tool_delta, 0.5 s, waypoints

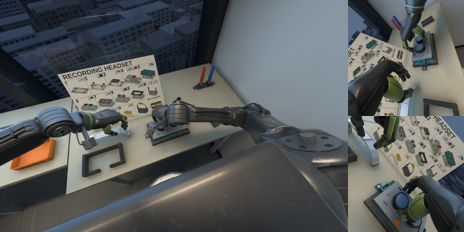R -63 536 293, 1 100 1, -63 0 78, 53, tips 15 12 124, 24 80 126, 6 80 125, -10 42 57, -22 41 52. L -234 489 235, 0 100 0, -64 0 -77, 26, tips 15 -26 124, 24 -68 125, 6 -67 125, -10 -40 66, -21 -39 60. Base. Head -20 58. Camera 622, 0 85 53, 100 0 0

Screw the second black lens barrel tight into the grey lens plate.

R501501500499501386503t500499500i500502500m500502500r500499507l501498507 L500500500500500500501t500500500i500500499m500500500r500500499l500500500 B500500500
